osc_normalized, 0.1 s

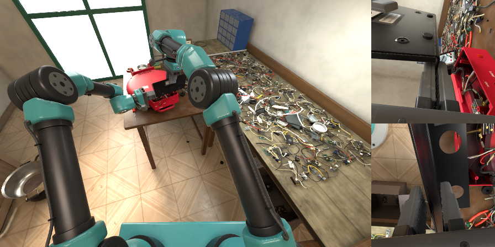R 752 68 289, -9 16 -98, 87 50 0, 22. L 735 163 210, 50 -87 -1, 2 2 -100, 2. Camera 48 -1 739, 66 -1 -75, -1 -100 0

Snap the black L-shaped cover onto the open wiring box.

[0.011, -0.022, 0.073, 0.000, 0.000, 0.000, 0.54, 0.000, 0.000, 0.000, 0.000, 0.000, 0.000, 1.00]
